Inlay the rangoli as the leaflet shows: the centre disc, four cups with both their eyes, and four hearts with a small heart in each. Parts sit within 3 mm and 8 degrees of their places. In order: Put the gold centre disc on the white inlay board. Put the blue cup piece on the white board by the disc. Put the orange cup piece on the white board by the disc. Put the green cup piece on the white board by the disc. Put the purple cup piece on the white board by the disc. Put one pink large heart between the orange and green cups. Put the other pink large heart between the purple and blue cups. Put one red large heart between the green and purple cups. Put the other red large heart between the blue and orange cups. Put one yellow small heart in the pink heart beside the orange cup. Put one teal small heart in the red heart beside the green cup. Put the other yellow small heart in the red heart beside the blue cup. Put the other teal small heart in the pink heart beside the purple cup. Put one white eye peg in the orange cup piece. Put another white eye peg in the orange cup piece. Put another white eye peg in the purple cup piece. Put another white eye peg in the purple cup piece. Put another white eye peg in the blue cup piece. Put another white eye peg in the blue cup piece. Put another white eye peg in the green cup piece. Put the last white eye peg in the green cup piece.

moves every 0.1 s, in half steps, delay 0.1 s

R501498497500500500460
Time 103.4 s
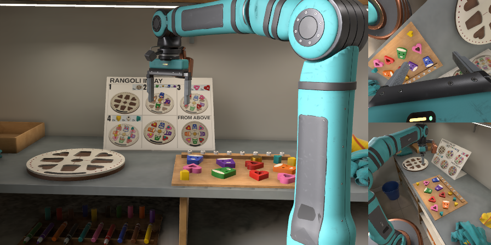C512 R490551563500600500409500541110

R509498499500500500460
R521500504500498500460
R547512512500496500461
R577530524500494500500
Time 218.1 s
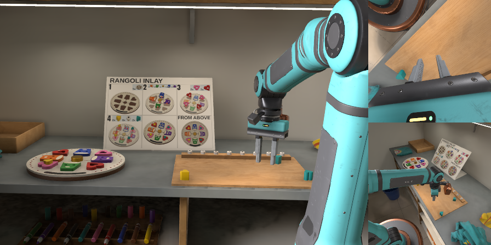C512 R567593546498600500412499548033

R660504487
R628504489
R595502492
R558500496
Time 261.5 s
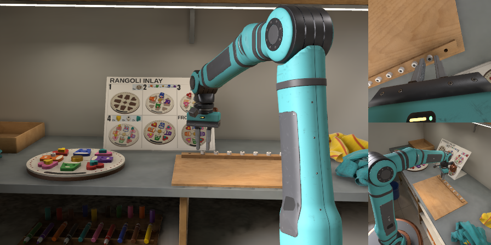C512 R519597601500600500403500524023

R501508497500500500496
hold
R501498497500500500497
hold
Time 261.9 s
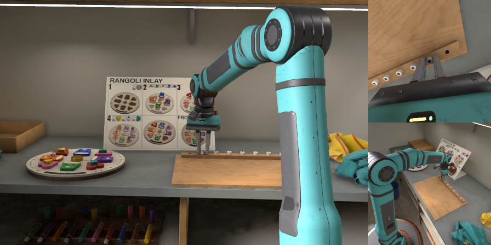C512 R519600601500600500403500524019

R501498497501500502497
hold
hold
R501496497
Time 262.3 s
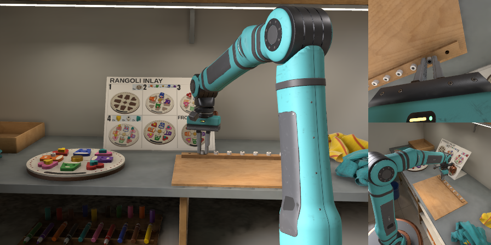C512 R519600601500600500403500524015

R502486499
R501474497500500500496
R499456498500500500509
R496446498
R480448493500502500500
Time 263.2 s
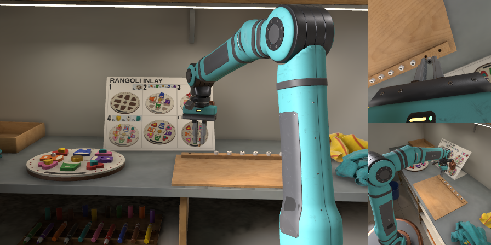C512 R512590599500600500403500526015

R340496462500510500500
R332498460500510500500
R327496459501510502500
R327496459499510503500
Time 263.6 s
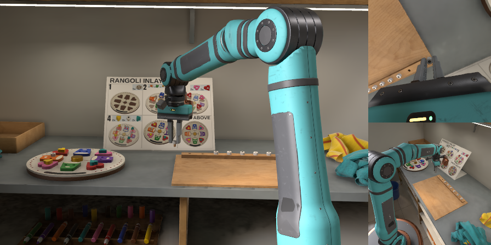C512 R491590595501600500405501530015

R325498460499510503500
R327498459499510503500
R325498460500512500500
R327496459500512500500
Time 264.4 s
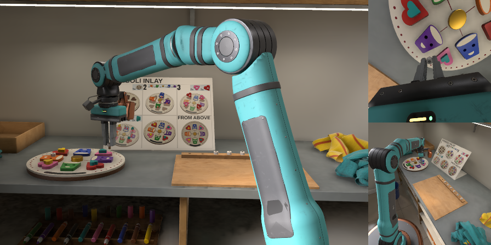C512 R438590583501600500409501541015

R328504461499510503500
R339508463501510502500
R357510467501510502500
R389510473
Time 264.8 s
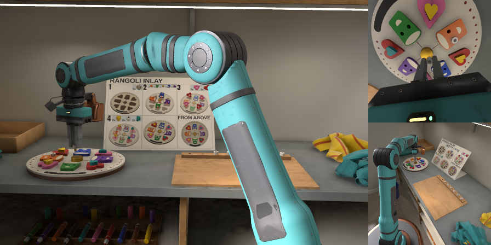C512 R411591577501600500411500546015

R423506480
R458502488498502501500
hold
R493498497
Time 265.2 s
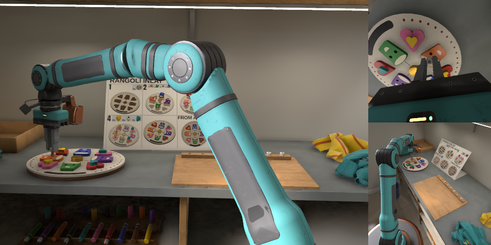C512 R396592573500600500413500549015

hold
hold
hold
hold
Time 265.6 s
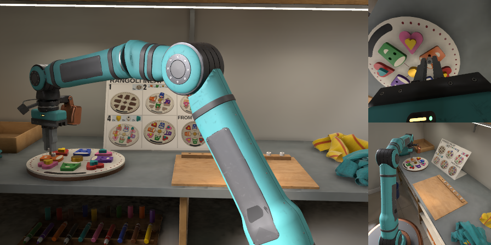C512 R395592573500600500413500549015

R502504499
R502510499500498500500
R502514499500486500500
R502514499500470500500
R502514496501458502500
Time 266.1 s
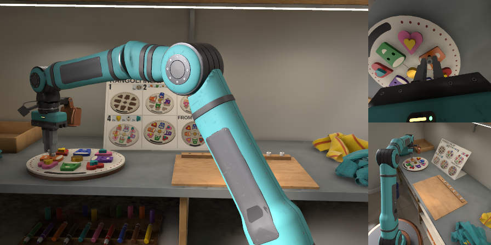C512 R395594574500600500411500546015

R502514496501454502500
R501510497501466502500
hold
hold
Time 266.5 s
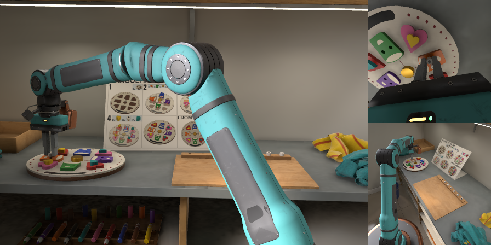C512 R395597573500600500403500526015

hold
hold
R501502497
R501508497
R501510497
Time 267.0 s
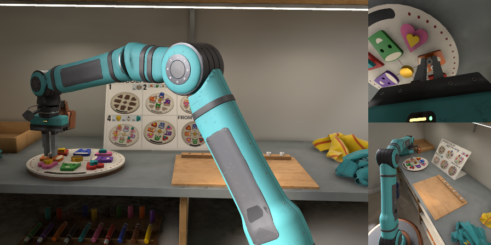C512 R395597573499600500403500524015

R501506497502500499510
R502500499502500499508
hold
R501498497500500500500
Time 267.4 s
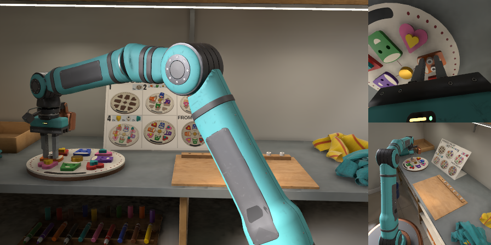C512 R395598574500600500403500524023

R501496497
R501490497
R503480498
R506470499
R513464499
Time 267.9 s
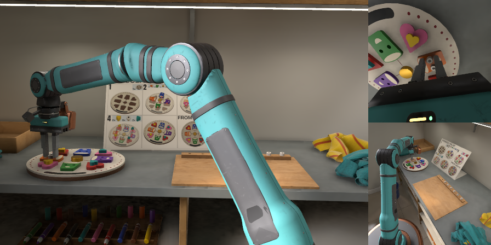C512 R395597574500600500403500524023

R538468505
R567476511
R609486519
R641492526
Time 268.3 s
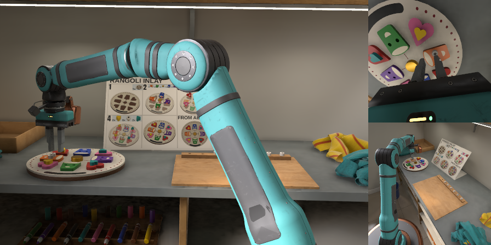C512 R403593575500600500403500524023

R666494529
R679496531
R683496533
R684496532
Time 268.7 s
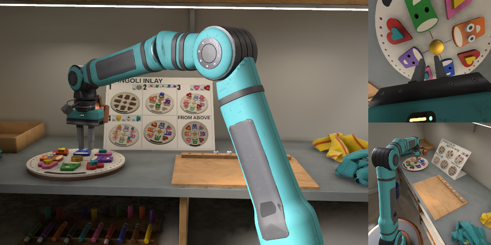C512 R426592580499600500403499524023

R683496533
R684498532
R684498532
R685498534
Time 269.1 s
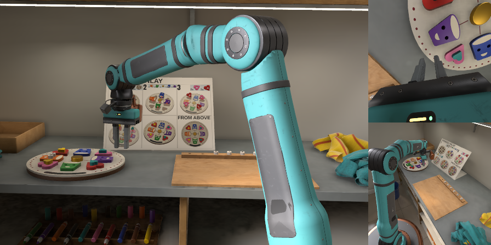C512 R454592585499600500403499524023

R685496534
R685496534
R685496534
R685496534
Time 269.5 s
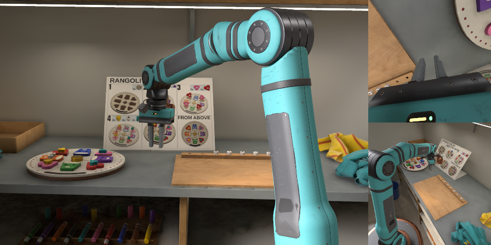C512 R486592591499600500403499524023

R684500535
R683502533
R670504532
R654506527
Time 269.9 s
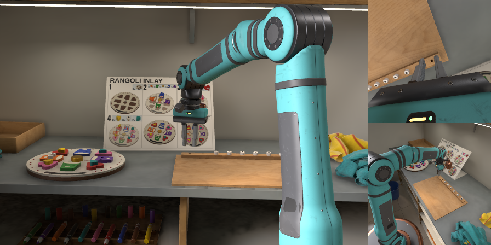C512 R511593596499600500403499524023

R618504523
R584504515
R549502508
hold
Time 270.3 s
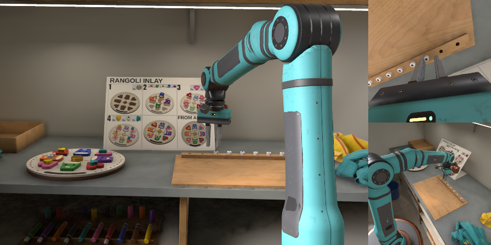C512 R530594600499600500403499524023

hold
hold
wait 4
R501506497
R501516497
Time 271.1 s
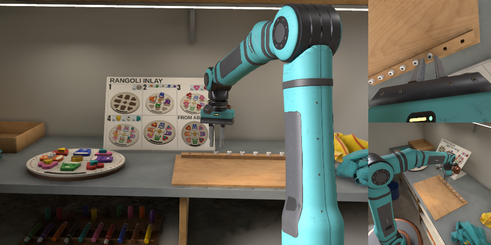C512 R531594600500600500403500524023

R501524497
R499528498
R499522498
R501518497500500500497
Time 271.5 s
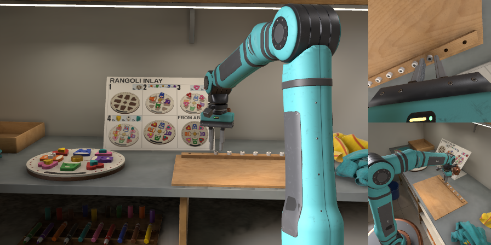C512 R531598600500600500403500524023

R501508497500500500496
hold
R501498497500500500497
hold
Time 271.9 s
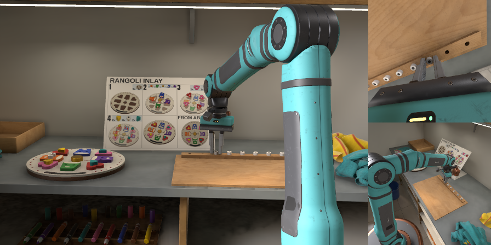C512 R531600600500600500403500524016

R501498497500500500497
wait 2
R502496499
R502486499
R502474499500500500496
R501456497500500500509
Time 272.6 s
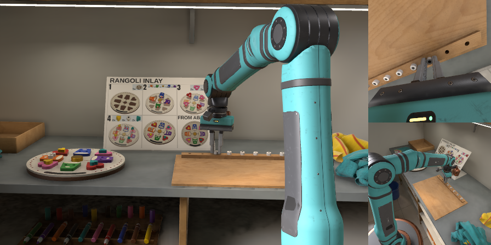C512 R531600600500600500403500524015

R495446496
R480446493500498500500
R458456488500496500500
R423472480500494500500
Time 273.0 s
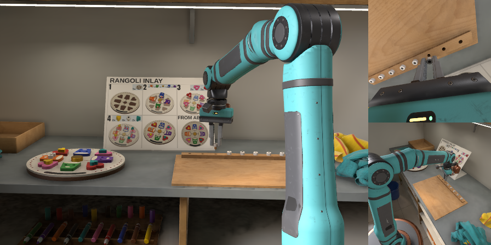C512 R529591600500600500403500524015

R390484472500490500500
R361492466501488502500
R345496462501486502500
R337498460501486502500
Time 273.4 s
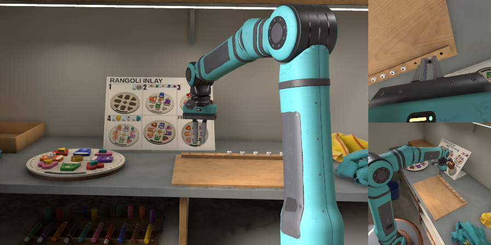C512 R510590596501600500402501518015

R331498459501486502500
R331498459499488503500
R329498460498488501500
R331498459498486501500
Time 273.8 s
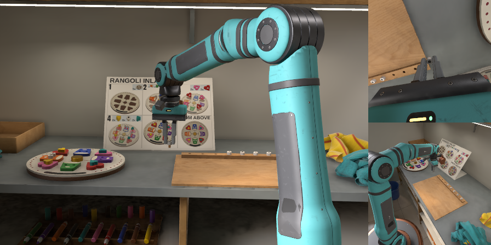C512 R484590590501600500401501511015

R329498460501486502500
R328500458501486502500
R331504459499486503500
R342508461499488503500
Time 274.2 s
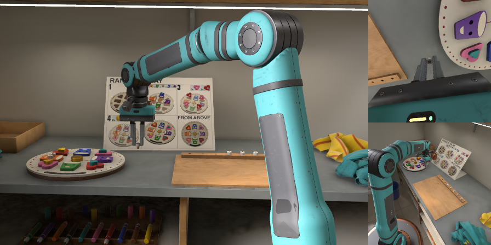C512 R461590584501600501400501505015

R360510464498488501500
R392510471
R423506480501494502500
R456502489
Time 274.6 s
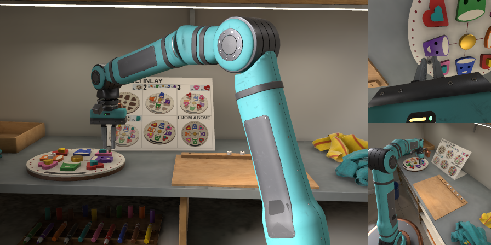C512 R440592579501600500400501498015

R480500493501498502500
hold
hold
hold
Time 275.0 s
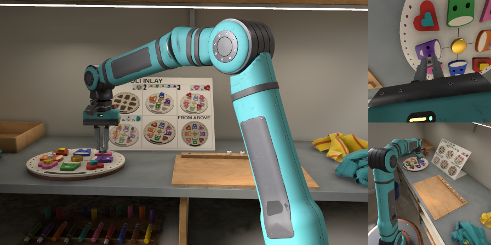C512 R436592578500600500400500497015

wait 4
R502502499
R502508499500502500500
R502514499500516500500
R501516497500530500500
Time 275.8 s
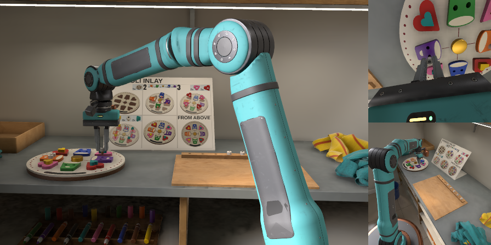C512 R436594579500600500400500499015

R501514497500542500500
R501512497500544500500
R501508497500534500500
hold
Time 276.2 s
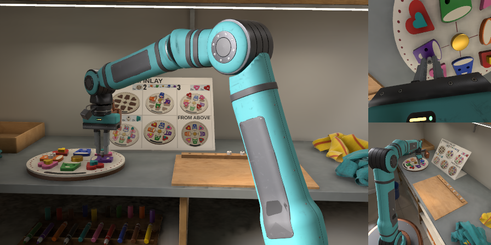C512 R436596579500600500402500521015

hold
hold
hold
R501504497
R501508497
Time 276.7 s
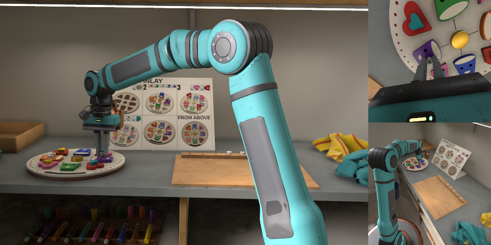C512 R436597578500600500403500524015

R501510497
R502506499500500500510
R502502499500500500508
hold
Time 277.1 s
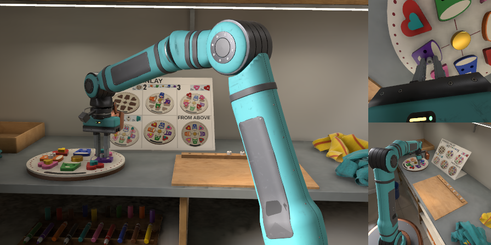C512 R436598578500600500403500524025

hold
R501496497
R501488497
R501478497
R503470498
R512464500
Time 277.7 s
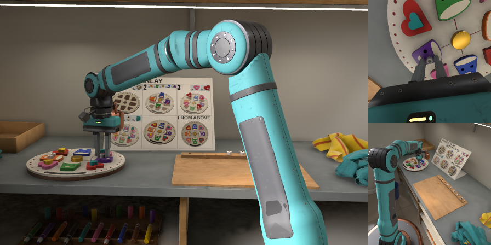C512 R436597579500600500403500524023

R538468505
R567476511
R609486519
R641492526
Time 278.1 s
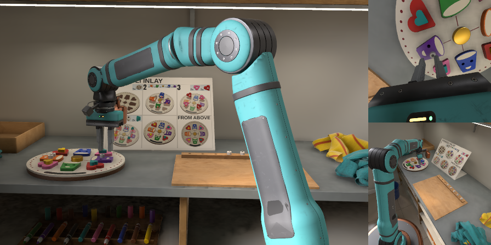C512 R442593580500600500403500524023

R665496530
R677496532
R681496534
R683496533
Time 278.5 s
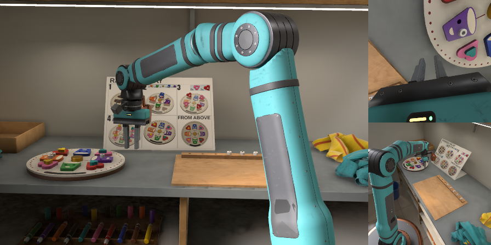C512 R466592585500600500403500524023

R683498533
R684498532
R685498534
R684498535502500499500
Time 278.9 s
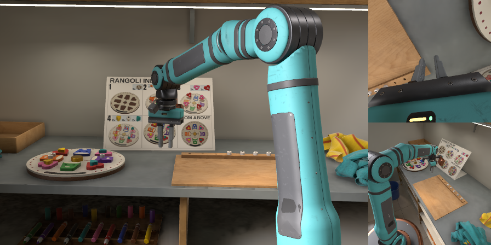C512 R491592590499600499403500524023

R684500535
R681502534
R672504531
R654506527
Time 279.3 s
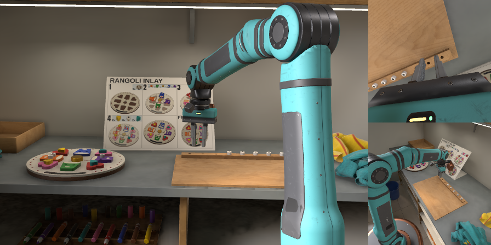C512 R519593595499600500403499524023

R619504520
R584504515
R549502508
hold
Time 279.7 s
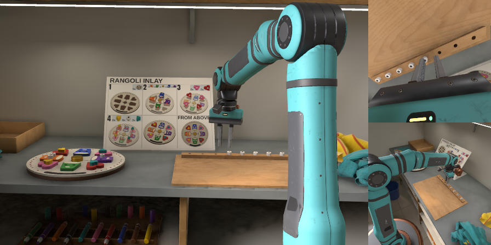C512 R540594599499600500403499524023

hold
hold
hold
hold
hold
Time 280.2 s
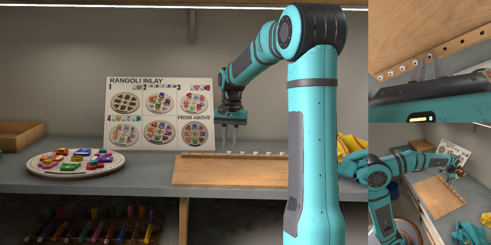C512 R542594600500600500403500524023

hold
R501506497
R501516497
R501524497
R501528497
R499524498
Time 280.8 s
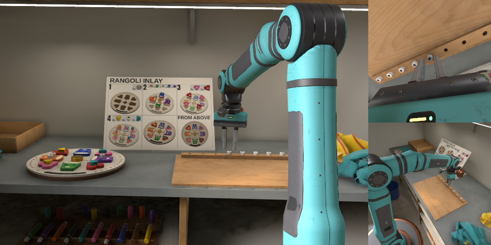C512 R542597600500600500403500524023

R501518497500500500497
R501508497500500500496
R502502499
R502498499500500500497
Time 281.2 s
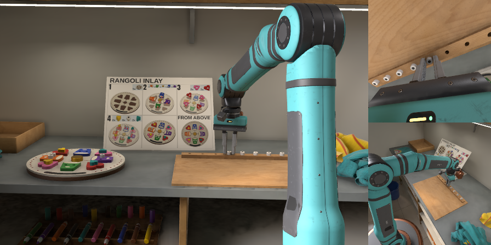C512 R542600600500600500403500524019

hold
R501498497500500500497
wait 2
R501496497
R501486497
R501474497500500500496
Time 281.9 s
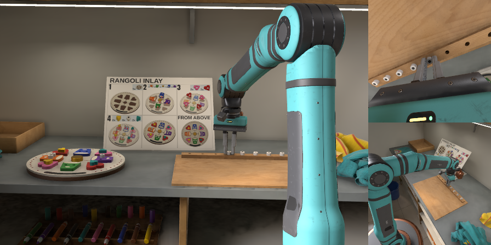C512 R542600600500600500403500524015

R499458498500500500509
R496446498
R478446494500502500500
R454456485500504500500
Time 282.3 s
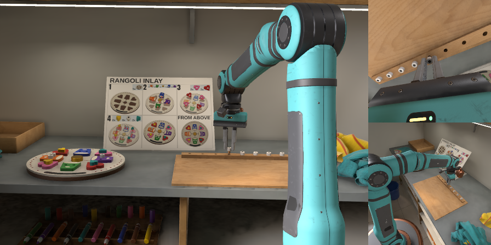C512 R542595600500600500403500524015

R413472475500506500500
R377484466500508500500
R344492458501510502500
R325496453501512502500
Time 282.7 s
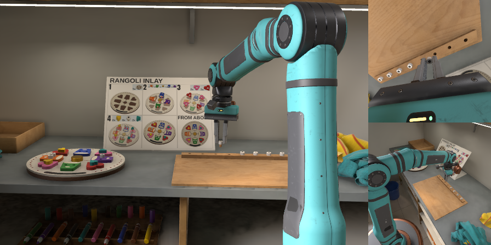C512 R529590597501600500404501527015

R316496449501514502500
R311498447501514502500
R309498448499514503500
R309498448499514503500
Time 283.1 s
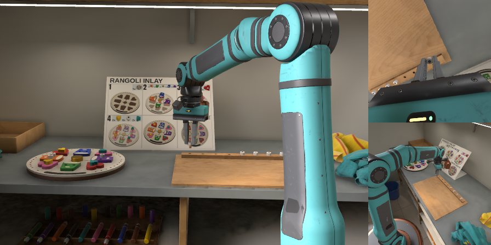C512 R504590590501600501406501533015

R309498448498514501500
R309498448498514501500
R309500448499514503500
R312504449499514503500
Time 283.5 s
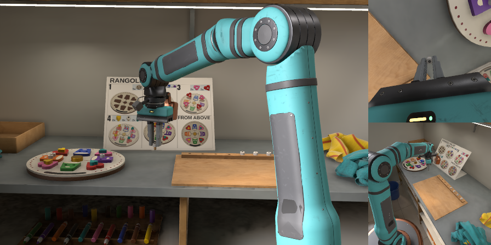C512 R475590583501600500408501540015

R323510452499514503500
R341512455499512503500
R376510464
R413506475501506502500
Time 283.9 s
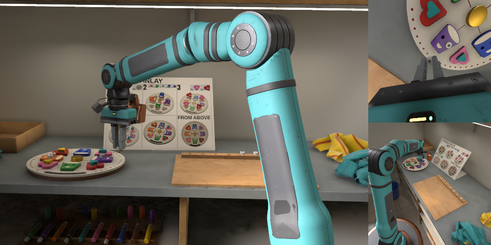C512 R447591575501600500412500547015

R451502485
hold
hold
hold
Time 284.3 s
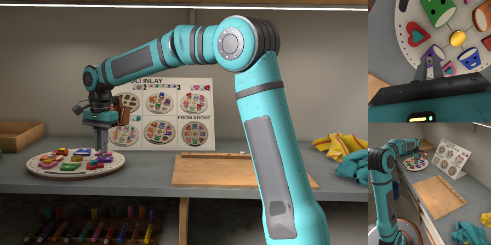C512 R436592572500600500413500549015

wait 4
R502504499
R502510499500498500500
R502514499500486500500
R502516499500470500500
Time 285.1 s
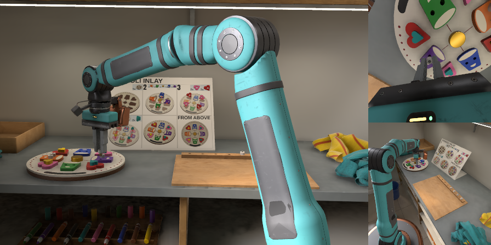C512 R436593572500600500413500549015

R502514499500458500500
R502512499500454500500
R502508499500466500500
hold
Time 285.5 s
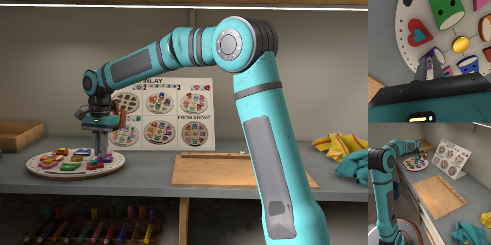C512 R436596573500600500404500530015

R501500497
hold
hold
R501504497
R501508497
